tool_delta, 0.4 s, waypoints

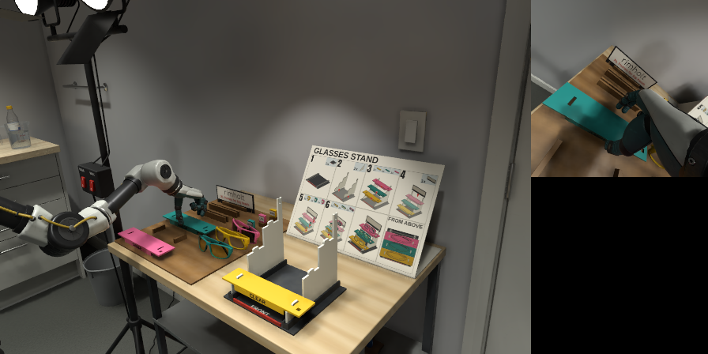R -278 534 1229, 3 100 4, 67 -5 74, 64, tips 16 7 124, 24 86 126, 6 86 125, -10 40 66, -21 39 60. Base. Camera 582, -2 31 95, 100 5 0

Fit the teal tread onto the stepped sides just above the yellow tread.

R500500516500500500485t499507500i500492500m500491500r500500500l500500500 B500500500
